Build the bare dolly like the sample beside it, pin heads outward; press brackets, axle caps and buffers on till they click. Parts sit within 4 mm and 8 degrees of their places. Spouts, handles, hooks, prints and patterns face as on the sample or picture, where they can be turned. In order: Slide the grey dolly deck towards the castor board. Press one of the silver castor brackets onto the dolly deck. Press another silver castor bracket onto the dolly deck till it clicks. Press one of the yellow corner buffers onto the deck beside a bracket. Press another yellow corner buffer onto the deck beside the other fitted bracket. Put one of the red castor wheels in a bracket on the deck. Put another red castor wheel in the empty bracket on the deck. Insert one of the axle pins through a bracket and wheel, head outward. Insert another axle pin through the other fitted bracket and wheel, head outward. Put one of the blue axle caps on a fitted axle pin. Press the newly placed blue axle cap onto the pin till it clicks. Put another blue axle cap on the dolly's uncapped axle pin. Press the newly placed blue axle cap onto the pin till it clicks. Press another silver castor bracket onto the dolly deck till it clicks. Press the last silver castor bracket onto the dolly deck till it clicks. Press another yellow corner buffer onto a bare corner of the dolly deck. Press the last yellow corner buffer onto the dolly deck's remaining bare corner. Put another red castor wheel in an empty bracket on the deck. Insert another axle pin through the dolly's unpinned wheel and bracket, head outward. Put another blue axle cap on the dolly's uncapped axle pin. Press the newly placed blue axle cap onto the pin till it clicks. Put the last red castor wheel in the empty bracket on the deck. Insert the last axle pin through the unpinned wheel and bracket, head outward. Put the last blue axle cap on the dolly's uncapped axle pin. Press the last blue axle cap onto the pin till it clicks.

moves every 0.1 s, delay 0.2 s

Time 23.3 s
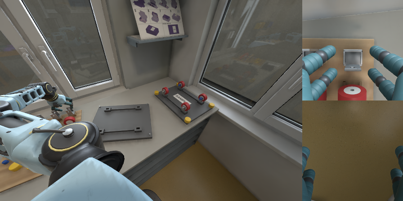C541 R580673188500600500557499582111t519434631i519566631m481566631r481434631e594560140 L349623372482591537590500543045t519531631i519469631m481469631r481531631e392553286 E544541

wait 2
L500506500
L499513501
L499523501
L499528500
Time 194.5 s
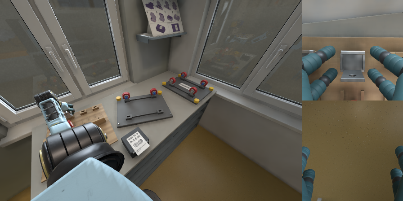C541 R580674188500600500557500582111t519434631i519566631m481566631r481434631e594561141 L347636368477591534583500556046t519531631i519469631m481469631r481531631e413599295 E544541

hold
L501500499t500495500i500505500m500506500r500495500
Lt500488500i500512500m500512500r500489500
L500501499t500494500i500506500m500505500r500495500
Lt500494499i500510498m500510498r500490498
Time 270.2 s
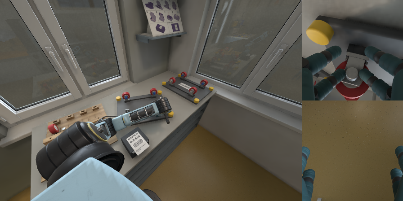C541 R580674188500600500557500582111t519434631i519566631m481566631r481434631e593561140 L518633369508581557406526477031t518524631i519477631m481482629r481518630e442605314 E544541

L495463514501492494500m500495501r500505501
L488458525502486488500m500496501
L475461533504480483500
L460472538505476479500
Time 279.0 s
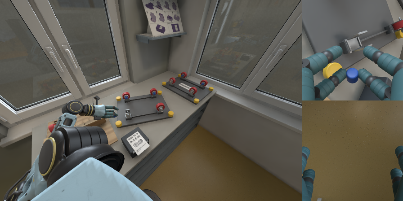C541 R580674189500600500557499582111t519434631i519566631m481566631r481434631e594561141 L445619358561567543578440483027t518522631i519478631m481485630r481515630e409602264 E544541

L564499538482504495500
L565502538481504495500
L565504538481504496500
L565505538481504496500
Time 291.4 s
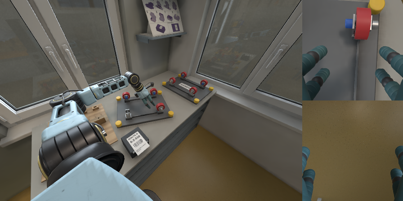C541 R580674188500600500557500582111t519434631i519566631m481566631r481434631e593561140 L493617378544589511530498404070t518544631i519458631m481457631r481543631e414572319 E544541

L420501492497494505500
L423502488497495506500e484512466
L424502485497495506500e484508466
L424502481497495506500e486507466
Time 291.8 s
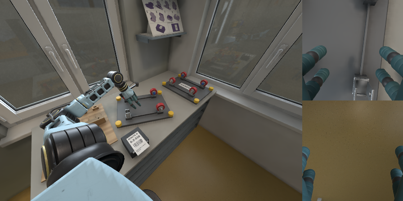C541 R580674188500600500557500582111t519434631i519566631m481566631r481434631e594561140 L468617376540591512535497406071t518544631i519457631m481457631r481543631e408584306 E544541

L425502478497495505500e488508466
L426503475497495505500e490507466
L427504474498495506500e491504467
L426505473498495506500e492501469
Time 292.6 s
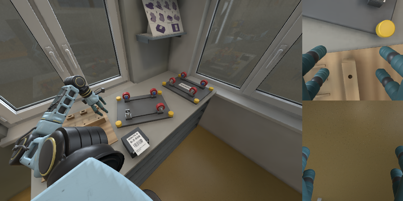C541 R580674188500600500557500582111t519434631i519566631m481566631r481434631e594561141 L415619362528595511546497411071t518544631i519457631m481457631r481543631e400589283 E544541

L425507478498494505500e496493491
L425509479498494505500
L425510480498495506500
L425511480498495506500
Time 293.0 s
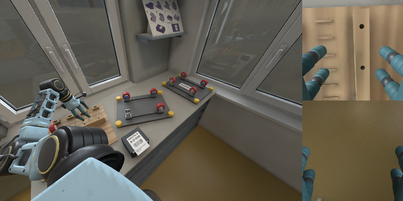C541 R580674189500600500557499582111t519434631i519566631m481566631r481434631e594561141 L389621354523597511553497415071t518544631i519457631m481457631r481543631e398587277 E544541

L426511481498494506500e495485513
L431512483498494506500e497485520
L439513486499495506500e500487525
L455512489499497505500e501488524
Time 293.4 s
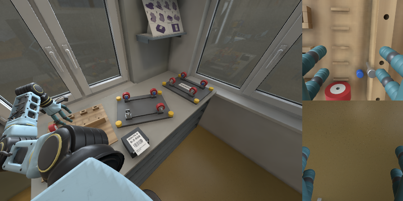C541 R580674189500600500557499582111t519434631i519566631m481566631r481434631e594561141 L363624347517598510558498419071t518544631i519457631m481457631r481543631e396582279 E544541

L470510491499498504500
L485506494
hold
hold
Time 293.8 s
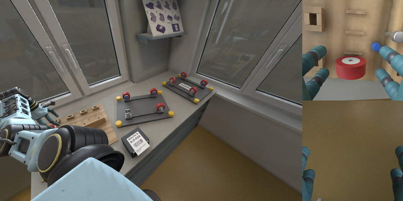C541 R580674188500600500557499582111t519434631i519566631m481566631r481434631e594561141 L345629343512599509562500421071t518544631i519457631m481457631r481543631e396576289 E544541

hold
L500500500
hold
hold
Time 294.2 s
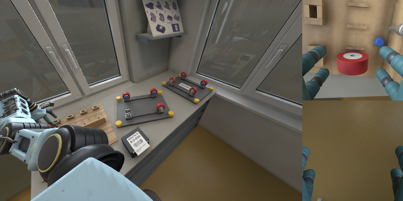C541 R580674188500600500557499582111t519434631i519566631m481566631r481434631e594561141 L344629342511599509562500422071t518544631i519457631m481457631r481543631e396576288 E544541

L501506500
L501513500
L501522500
L501525500
L501522499
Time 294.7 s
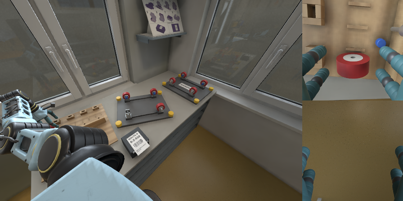C541 R580674189500600500557499582111t519434631i519566631m481566631r481434631e594561141 L344632343511599509562500421071t518544631i519457631m481457631r481543631e397577289 E544541

L501515499500500500500
hold
hold
L500500500
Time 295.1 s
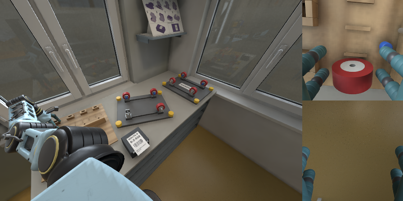C541 R580674188500600500557499582111t519434631i519566631m481566631r481434631e594561141 L344640342511599509562500422071t518544631i519457631m481457631r481543631e398579291 E544541

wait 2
Lm500508500r500493500
Lm500510500r500490500
Lm500511500r500489500
Lm500511499r500489499
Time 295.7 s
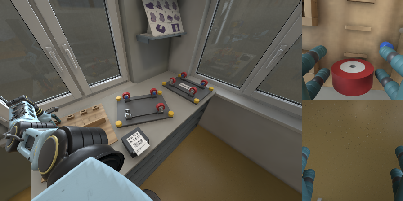C541 R580674188500600500557499582111t519434631i519566631m481566631r481434631e594561141 L344640342511599509562500422071t518544631i519457631m481462631r481538631e398579291 E544541

Lm500511499r500489499
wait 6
L501499500
hold
hold
hold
L502494499
L504489500500501500500
L512478501501505501500
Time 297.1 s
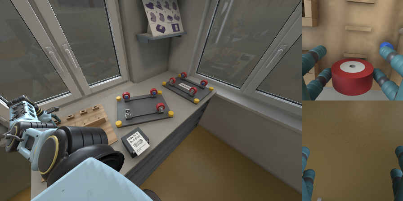C541 R580674188500600500557499582111t519434631i519566631m481566631r481434631e594561141 L344640343511599509562500422071t518544631i519457631m481463631r481536631e398579291 E544541

L524470503502511502500
L541465505504519504500
L557467507505526505500
L569472509505532505500
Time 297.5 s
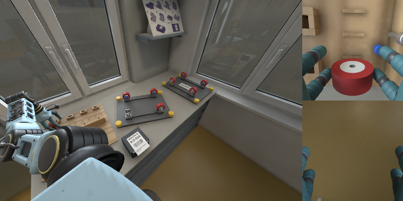C541 R580674188501600500557499582111t519434631i519566631m481566631r481434631e594561141 L351631344509599510553504415071t518544631i519457631m481463631r481536631e397583282 E544541

L575479511504536504500
L578483512504538503500
L579486512503539503500
L579487512502540502500
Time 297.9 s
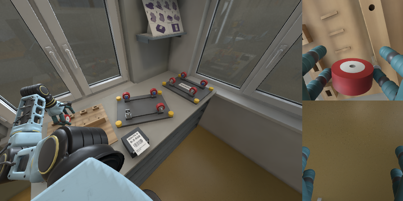C541 R580674189500600500557499582111t519434631i519566631m481566631r481434631e594561141 L372623347506599512520511403071t518544631i519457631m481463631r481536631e399589274 E544541

L578488512500540502500
L578488513499540501500e498494518
L578489513498540501500
L578490513497540501500
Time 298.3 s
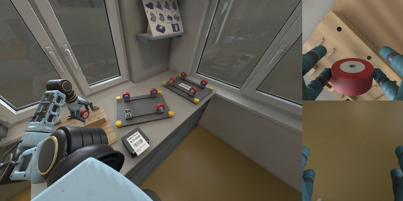C541 R580674189500600500557500582111t519434631i519566631m481566631r481434631e594561141 L400619351507599511472512405071t518544631i519457631m481463631r481536631e400591273 E544541

L579491513496540501500
L579492513494540501500
L578494512493540501500
L573497512492538501500
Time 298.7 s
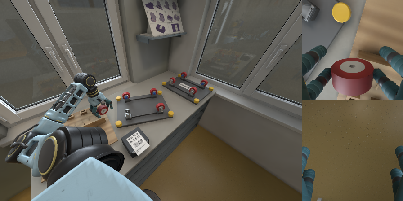C541 R580674188500600500557500582111t519434631i519566631m481566631r481434631e594561141 L427616356508600503430508429071t518544631i519457631m481463631r481536631e400587284 E544541

L566500511492534500500e515463554
L550502508494525500500
L533502505496517500500
L517501503
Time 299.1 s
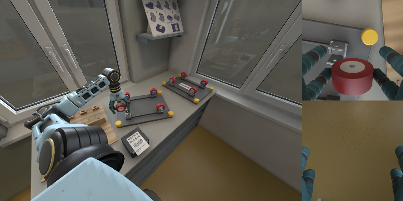C541 R580674188500600500557500582111t519434631i519566631m481566631r481434631e594561140 L454616360504599488405500468071t518544631i519457631m481463631r481536631e404574308 E544541

L507499501499504499500
hold
hold
hold
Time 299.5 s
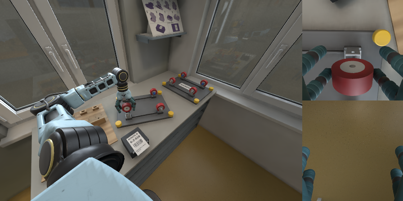C541 R580674188500600500557500582111t519434631i519566631m481566631r481434631e594561140 L458616361503599486403499476071t518544631i519457631m481463631r481536631e406570312 E544541

L500501499502500500500
L499504499
L499509499503500500500
L499515499502501500500
L499519499
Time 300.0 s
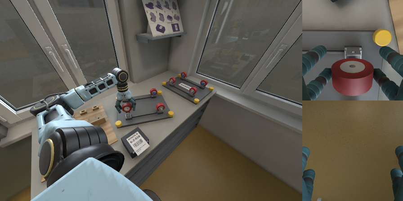C541 R580674188500600500557500582111t519434631i519566631m481566631r481434631e594561140 L458617361503599487403500476071t518544631i519457631m481463631r481536631e406570311 E544541

L499521499
L500520499
L500518499
L500513499
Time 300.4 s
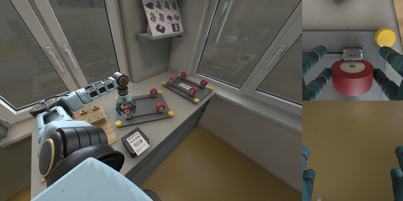C541 R580674188500600500557500582111t519434631i519566631m481566631r481434631e594561140 L458623361503599488403500477071t518544631i519457631m481463631r481536631e406572310 E544541

L499507499
L500503499
hold
L500499499
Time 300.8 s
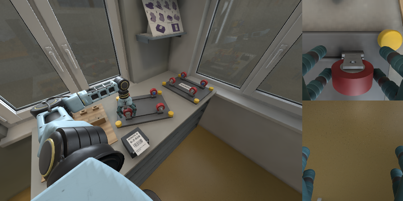C541 R580674188500600500557500582111t519434631i519566631m481566631r481434631e594561140 L458629361503599488403500477071t518544631i519457631m481463631r481536631e406572310 E544541

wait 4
L499499499
hold
hold
hold
Lm500508499r500492499
L500500499m500503500r500497500
Lt500501500i500499500m500499500r500501500
L500498499t500504500i500496500m500497500r500503500
L500494499t500503500i500497500m500496500r500504500
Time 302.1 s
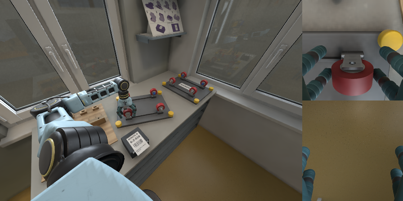C541 R580674188500600500557500582111t519434631i519566631m481566631r481434631e594561141 L458629360503599489403500477071t518544631i519457631m481463631r481537631e406572310 E544541

L499489499501499500500t500501500
L496481499502497501500m500493500r500507500
L492475497503493501500
L484474495506485501500e491511482
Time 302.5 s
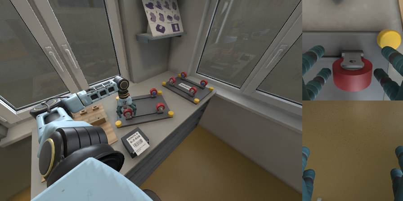C541 R580674188500600500557500582111t519434631i519566631m481566631r481434631e594561141 L458627360503599489403500476076t518547631i519454631m481459631r481541631e406572310 E544541

L475477493510477502500
L466483492514470502500
L461488491516465501500
L458493492516463499500
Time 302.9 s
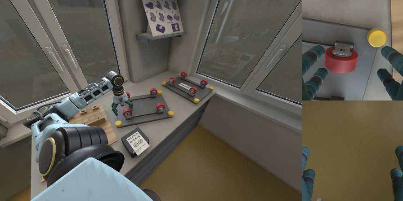C541 R580674188500600500557500582111t519434631i519566631m481566631r481434631e594561140 L452618359502600499409502458076t518546631i519454631m481454631r481546631e403576304 E544541

L457496493517463497500
L456498495517463495500
L454498496517464494500e503522449
L452499496517464492500e508522450
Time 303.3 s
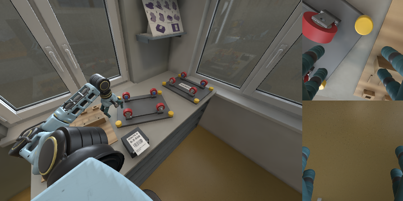C541 R580674188500600500557500582111t519434631i519566631m481566631r481434631e594561141 L437616357501598520436516425076t518546631i519454631m481454631r481546631e400586287 E544541

L451499495518465490500e513523450
L450500494519465488500e520526451
L450500492519466486500e526526454
L452501488519466484500e532527457
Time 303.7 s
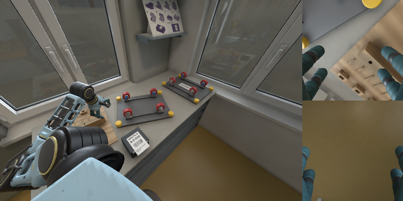C541 R580674188500600500557500582111t519434631i519566631m481566631r481434631e594561141 L420615356498592540477539411076t518546631i519454631m481454631r481546631e402595269 E544541

L454502484519467482500
L458503481520469480500
L461504479520470478500
L464504478520472477500
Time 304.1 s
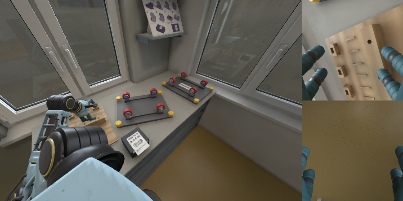C541 R580674189500600500557500582111t519434631i519566631m481566631r481434631e594561141 L403615353496580559522558422076t518546631i519454631m481454631r481546631e413604254 E544541

L467505478519473476500
L468505480520475475500
L469506482520477473500
L468507483520479472500
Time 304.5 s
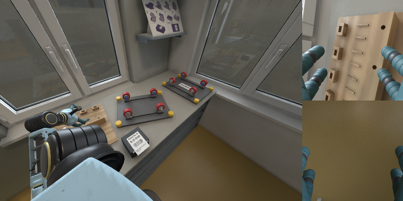C541 R580674189500600500557499582111t519434631i519566631m481566631r481434631e594561141 L389616344494563577567560456076t518546631i519454631m481454631r481546631e431613245 E544541

L468508484520480471500
L466509486520482470500
L465510487520483470500
L466511489519486471500
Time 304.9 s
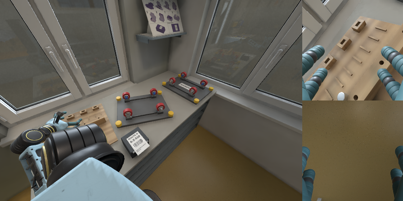C541 R580674189500600500557499582111t519434631i519566631m481566631r481434631e594561141 L379618339493547588590541485076t518546631i519454631m481454631r481546631e438616245 E544541

L469512490517488473500
L476511493513492479500
L483508496509495486500
L491505498505497493500
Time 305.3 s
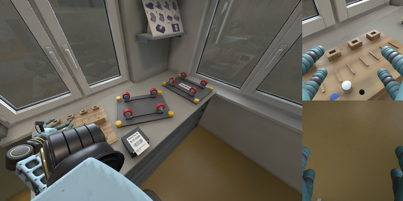C541 R580674189500600500557499582111t519434631i519566631m481566631r481434631e594561141 L367621335491529595599508507076t518546631i519454631m481454631r481546631e440619250 E544541

hold
hold
hold
hold
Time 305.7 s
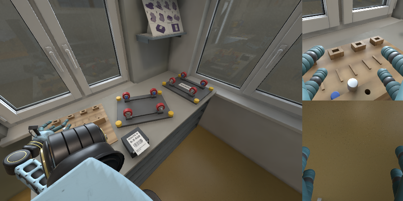C541 R580674189500600500557499582111t519434631i519566631m481566631r481434631e594561141 L364623335490523597599498510076t518546631i519454631m481454631r481546631e439619252 E544541

hold
L500500501
L500501501
hold
L500501501
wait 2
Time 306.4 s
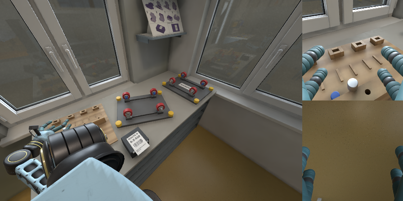C541 R580674189500600500557499582111t519434631i519566631m481566631r481434631e594561141 L364623335490523597599498511076t518546631i519454631m481454631r481546631e439619252 E544541

Lt500488500i500512500m500512500r500488500
L500501500499500499500
L500502500t500488500i500512500m500512500r500489500
L500503500t500488500i500512500m500512500r500488500
L500504500t500488500i500512500m500512500r500488500
L501505500499500499500t500496500i500505500m500505500r500495500
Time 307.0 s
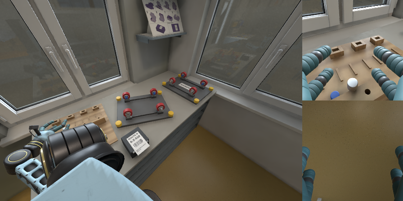C541 R580674189500600500557499582111t519434631i519566631m481566631r481434631e594561141 L364623335490524597599498511054t518535631i519465631m481464631r481536631e439619252 E544541

L501510500t500494499i500510498m500510498r500490498
L500514500t500497500i500505500m500505500r500495500
L500515501t500493498i500510497m500510497r500490497
L500512501t501500500i500500501m500500501r500500501
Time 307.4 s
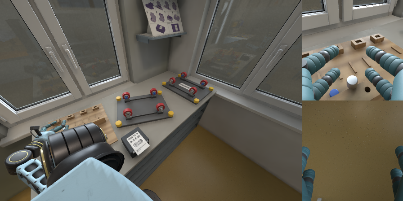C541 R580674189500600500557499582111t519434631i519566631m481566631r481434631e594561141 L364625335490525596599497511034t518525631i519475631m481475631r481526631e439619252 E544541

Lt500500501i500499501m500499501r500501501
Lt500502501
hold
hold
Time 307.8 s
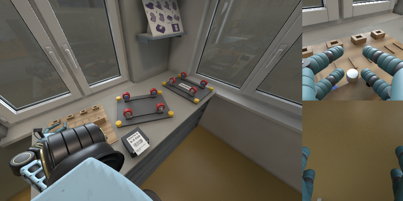C541 R580674189500600500557499582111t519434631i519566631m481566631r481434631e594561141 L364630335491525596599497511026t519522631i519479631m481479631r481521631e440620253 E544541

Lm500507500r500493500
Lm500511497r500489497
Lm500511497r500489497
Lm500511496r500489496
Lm500511496r500489496
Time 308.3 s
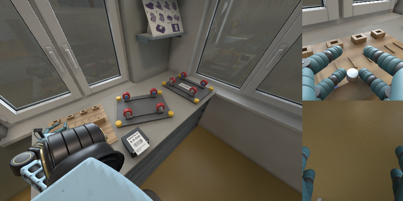C541 R580674189500600500557499582111t519434631i519566631m481566631r481434631e594561141 L364630335491525596599497511028t519522631i519478631m481484631r481516631e440620253 E544541

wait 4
L500496500
L500490500
L500480500
L500471500501501500500
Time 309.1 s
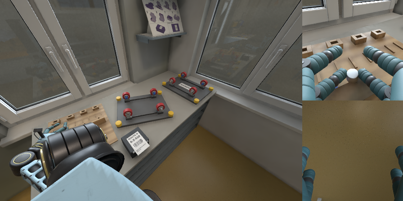C541 R580674189500600500557499582111t519434631i519566631m481566631r481434631e594561141 L364630335491525596599497511028t519522631i519478631m481485630r481515630e440620253 E544541

L503465500500502502500
L509463500500505505500
L519468500498509511500
L530475501496515516500e500497492
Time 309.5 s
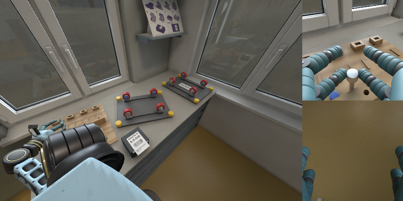C541 R580674189500600500557499582111t519434631i519566631m481566631r481434631e594561141 L365621335491525596599497510028t519522631i519478631m481485630r481515630e438619251 E544541

L541484502495520522500
L549491503495525526500
L553497504496527529500
L554500504497529529500
